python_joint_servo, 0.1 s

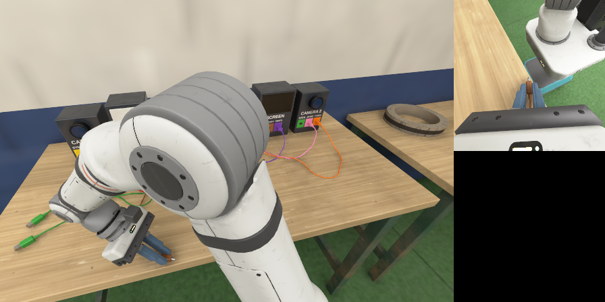R joints -53 18 116 -10 84 168, 283 230 24, -22 -59 -78, -93 36 0, 12. Torso joints 335. Base. Head -12 38. Camera 9 133 529, 77 -16 -61, -20 -98 0
arm.servo_j([-0.923, 0.309, 2.019, -0.178, 1.474, 2.939])
arm.gripper.move(0.012)
torso.move(0.335)
base.move(0.000, 0.000, 0.000)
head.move(-0.202, 0.659)

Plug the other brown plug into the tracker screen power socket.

arm.servo_j([-0.925, 0.273, 1.993, -0.176, 1.537, 2.929])
arm.gripper.move(0.000)
head.move(-0.201, 0.659)
